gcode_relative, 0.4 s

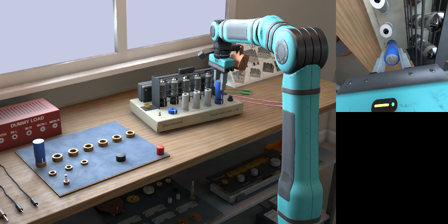R 603 -365 130, 0 0 -100, 93 -36 0, 34. Camera -352 1100 762, 59 -70 -40, -76 -64 1

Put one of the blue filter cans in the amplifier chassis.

G91 G1 X0.9 Y-0.4 Z-2.0 A0.0 B0.0 C0.0 S23.9
